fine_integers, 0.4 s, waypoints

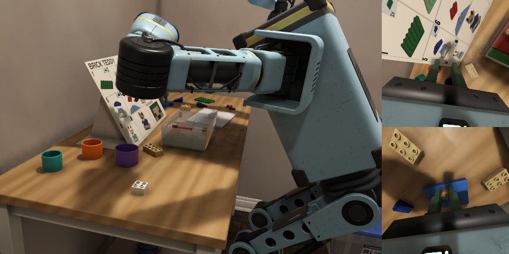R 685 -240 34, 0 -1 -100, 26 97 -1, 19. L 488 263 177, 46 -4 -88, -80 -43 -40, 29. Base. Camera -87 1013 395, 42 -85 -32, -89 -46 7
68489,-23978,3405,4071,31143,-177,1855,48837,26251,17738,-24068,15253,-6222,2854,0,0,0

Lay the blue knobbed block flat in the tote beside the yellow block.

68130,-23701,7258,3119,31254,-183,0,48839,26249,17737,-24069,15253,-6221,2854,-3,0,0
